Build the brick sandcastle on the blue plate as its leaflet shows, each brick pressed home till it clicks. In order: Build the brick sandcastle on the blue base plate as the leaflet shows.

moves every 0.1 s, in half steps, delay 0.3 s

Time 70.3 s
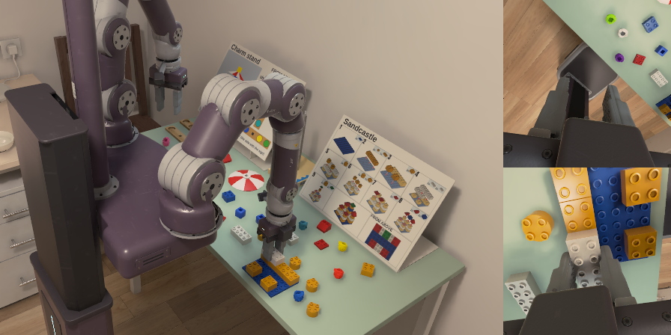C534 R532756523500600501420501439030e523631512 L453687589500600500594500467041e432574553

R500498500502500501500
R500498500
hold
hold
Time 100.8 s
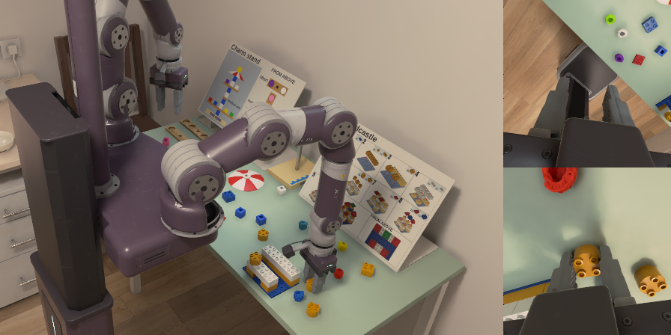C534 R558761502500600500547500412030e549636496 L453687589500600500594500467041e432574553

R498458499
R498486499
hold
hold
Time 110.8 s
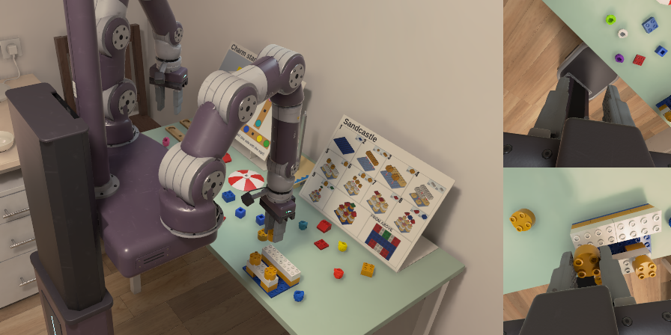C534 R530741525500600499556499417030e521615513 L453687589500600500594500467041e432574553

hold
R498500499
R496508500
R496518500
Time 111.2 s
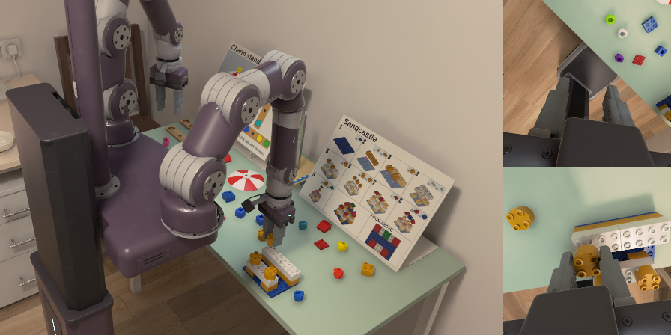C534 R530744525500600500560500420030e522619514 L453687589500600500594500467041e432574553

R496520498
R496518498
R498514499
R501510498
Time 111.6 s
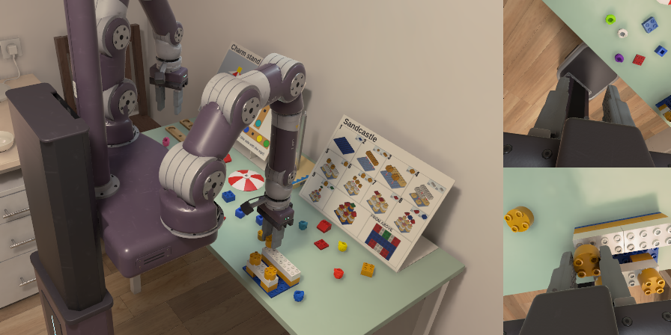C534 R530747525500600500560500420030e522621515 L453687589500600500594500467041e432574553

R501504498
hold
hold
R499506497
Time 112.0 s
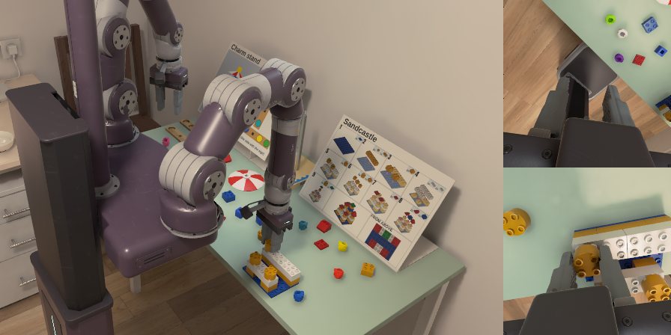C534 R530750525500600500560500420030e523624516 L453687589500600500594500467041e432574553

R497510497
R497514497
R497514497
hold
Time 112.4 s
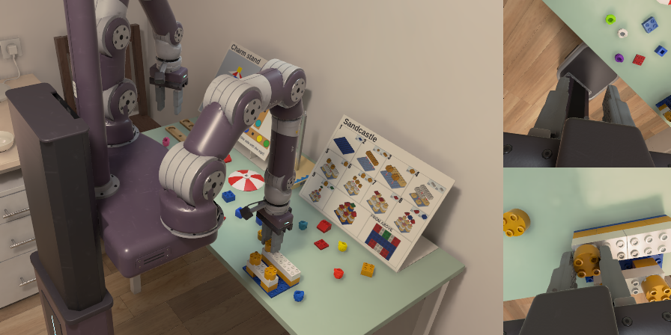C534 R530750525500600500560500420030e523625516 L453687589500600500594500467041e432574553

hold
R497506497
R499502497e494504495 Le500498500
R499500497e494502495
R499500497500500500512e495502496 Le502496501
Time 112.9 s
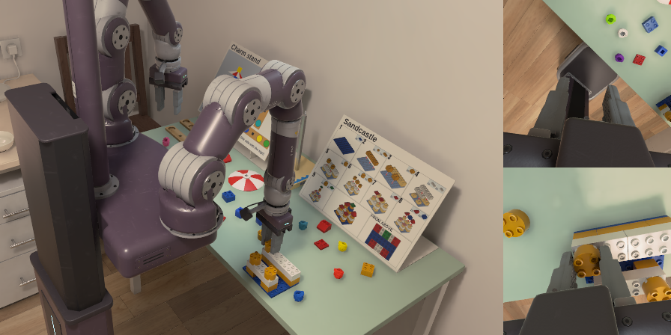C534 R530751525500600500560500420030e523625516 L453687589500600500594500467041e432574553

Re498502499
hold
hold
hold
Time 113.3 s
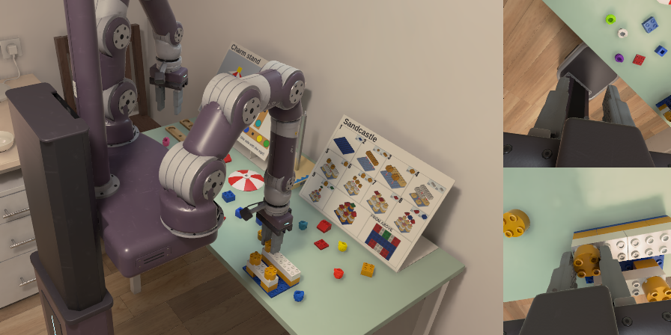C534 R530751525500600500560500420030e522625515 L453687589500600500594500467041e432574553

hold
R498460499
R497430505500498500500
R492444536500492500500
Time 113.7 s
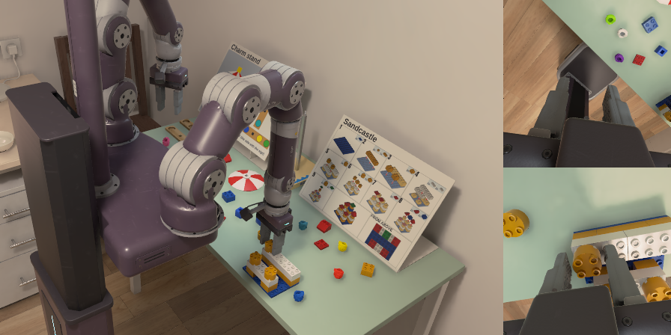C534 R530751525500600500560500420042e522626515 L453687589500600500594500467041e432573554

R485480570500490500500
R483512594498490499500
R483534595500490500500
R488548569502490501500
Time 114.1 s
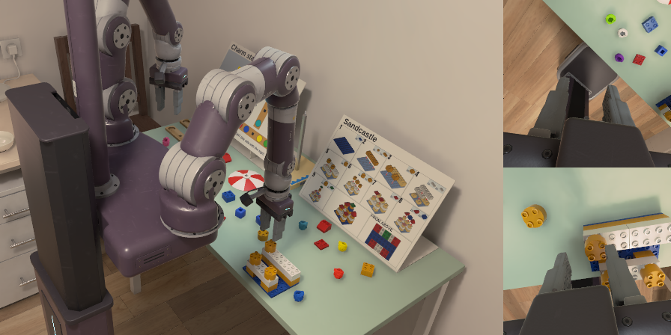C534 R528741531500600500563500422042e519617514 L453687589500600500595500467041e432573554

R492550536502492501500
R496532514
hold
R499500497
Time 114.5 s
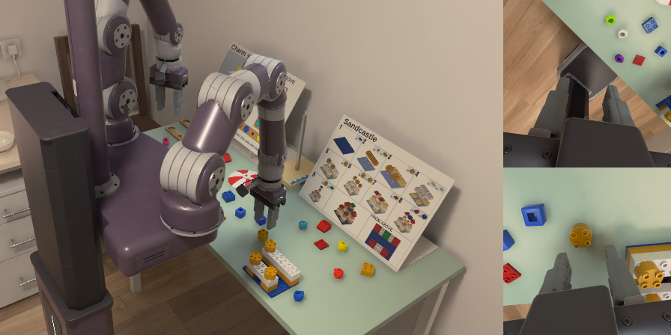C534 R525749548500600499568499427042e514626524 L453687590500600500594500467041e432573554

hold
R501502498
R503512499
R502522501
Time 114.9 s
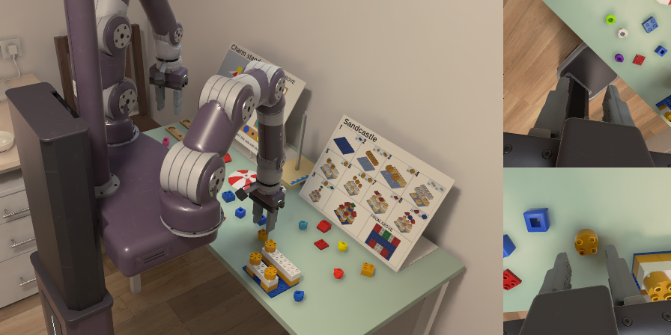C534 R525751549500600500569500427042e513630526 L453687589500600500594500467041e432573554

R502532501
R499536497
R499532497
R499522497
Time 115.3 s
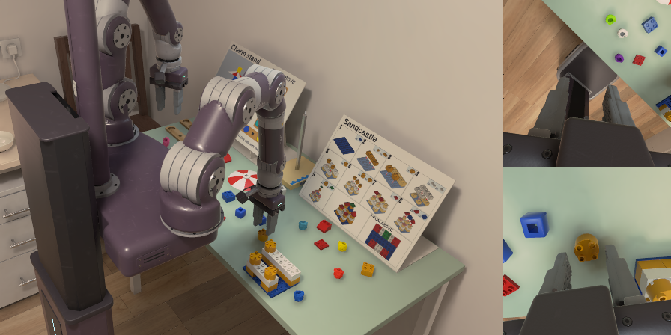C534 R526754550500600500569500427042e514633527 L453687589500600500594500467041e432573554

R499510497
hold
hold
R500498500500500500460
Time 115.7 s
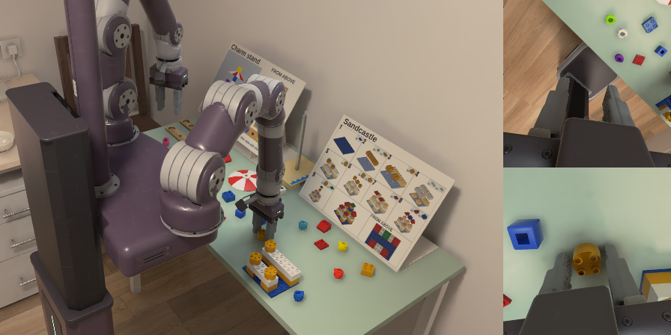C534 R526762549500600500569500427042e515639528 L453687589500600500594500467041e432573554

R500498500500500500460
R499498497500500500469
hold
R501496498
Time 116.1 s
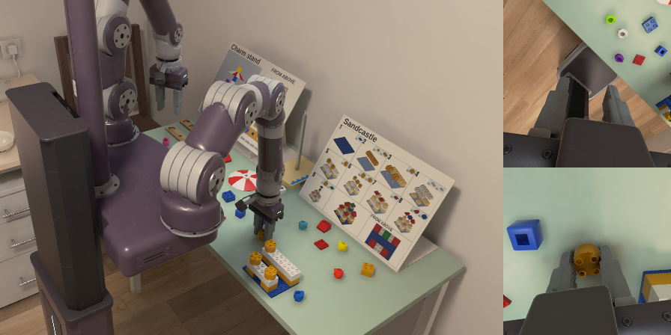C534 R526762550500600500569500427030e515640528 L453687589500600500594500467041e432573554

R501476498
R500452500
R498436499
R499436497
R499460497
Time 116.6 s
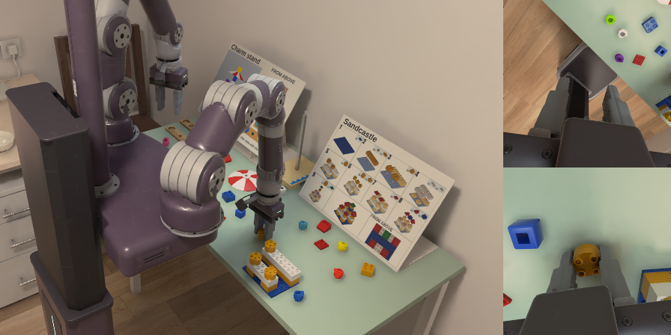C534 R526760550500600500569500427030e515638528 L453687589500600500594500467041e432573554

R499486497
hold
hold
R510476469500502500500
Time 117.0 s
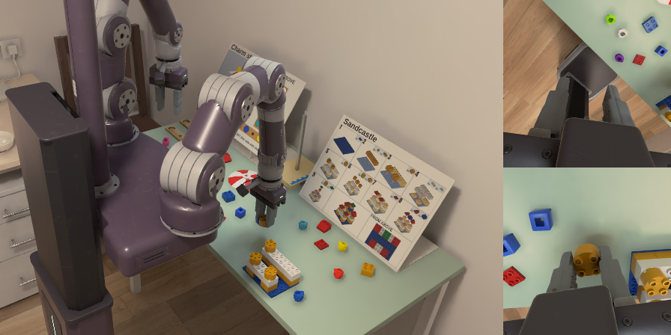C534 R526748550500600500569500427030e513627525 L453687589500600500594500467041e432573554

R521454439500504500500
R534448412500506500500
R542450394500508500500
R546454385498508499500
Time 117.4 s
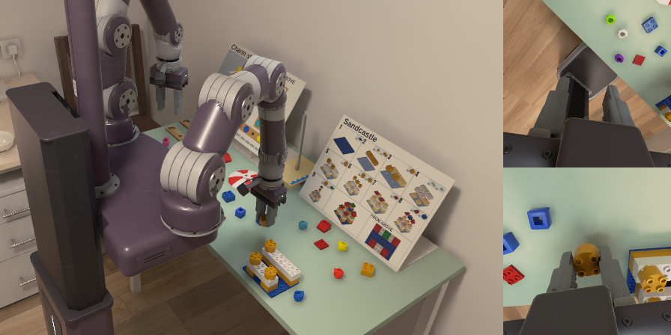C534 R527746548500600500568500427030e514625524 L453687590500600500594500467041e432573554

R545462384497506501500
R543488388497506501500
R540516398498508499500
R525544432498506499500
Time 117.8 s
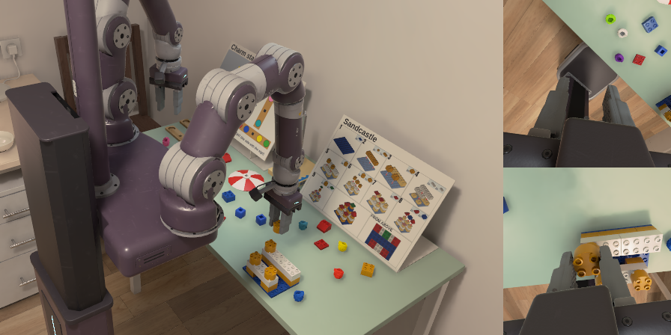C534 R535736527500600501564501424030e521613510 L453687589500600500594500467041e432573554

R509558471498504499500
R502540492
hold
R498500499
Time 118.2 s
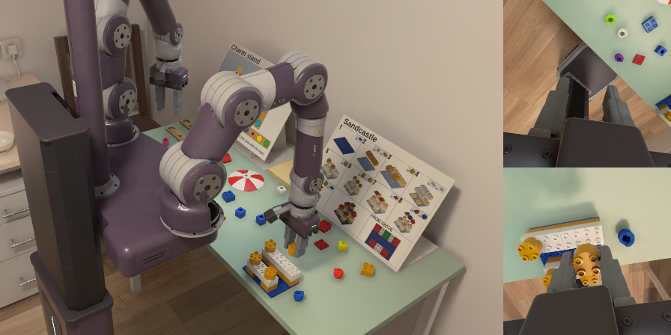C534 R544738507499600500561501421029e531614498 L453687589500600500594500467041e432573554

hold
R499500497
R501510498
R501520498
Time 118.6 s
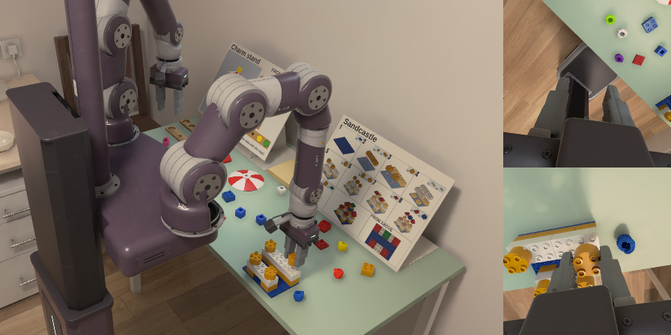C534 R544744506500600500560500420029e533619498 L453687589500600500594500467041e432573554

R499522497
R497518497
R498514499
R498510499
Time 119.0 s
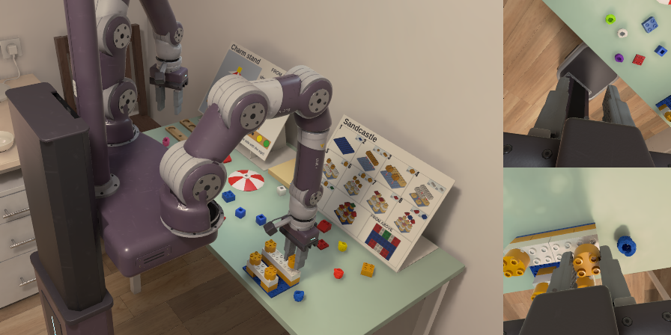C534 R544746506500600500560500420029e534621499 L453687589500600500594500467041e432573554

hold
R501500498500502500500
hold
hold
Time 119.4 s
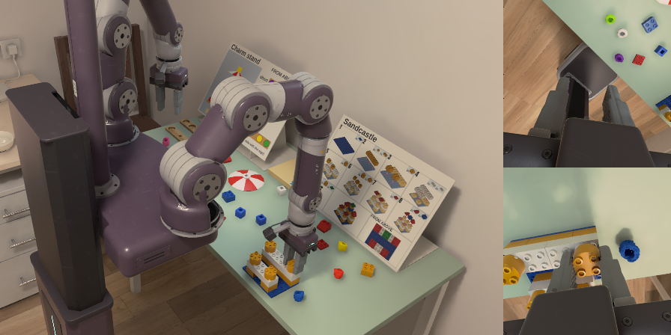C534 R544750506500600500560500420029e535624499 L453687589500600500594500467041e432573554

R498506499
R498510499
R496514498
R496514498
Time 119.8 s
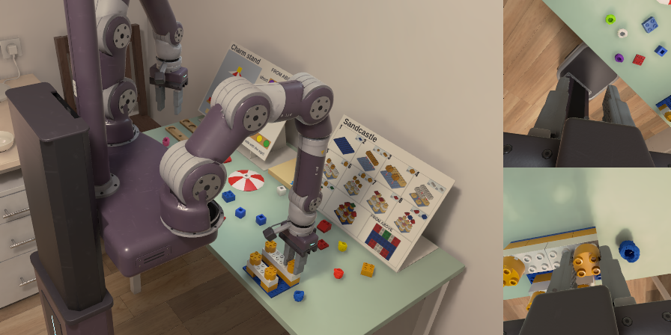C534 R544750506500600500560500420029e535624499 L453687589500600500594500467041e432573554

hold
hold
R498506499
R498502499
